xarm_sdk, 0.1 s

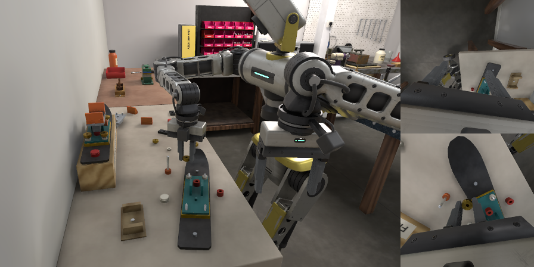R 370 2 77, 0 0 -100, -76 66 0, 24. L 333 391 217, 0 1 -100, 90 -43 0, 88. Base. Camera 663 697 514, -40 -81 -42, -91 42 3
right.set_servo_cartesian([369.7, 2.4, 77.4, 179.9, 0.0, -131.0])
right.set_gripper_position(183)
left.set_servo_cartesian([333.4, 391.3, 217.0, -179.8, -0.2, 64.5])
left.set_gripper_position(680)
base.move(0.0, 0.0, 0.0)

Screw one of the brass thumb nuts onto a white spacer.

right.set_servo_cartesian([370.8, 31.4, 77.4, 180.0, 0.5, -123.5])
right.set_gripper_position(0)
left.set_servo_cartesian([333.6, 391.2, 217.3, -179.8, -0.2, 64.5])
base.move(0.0, -0.1, 0.0)
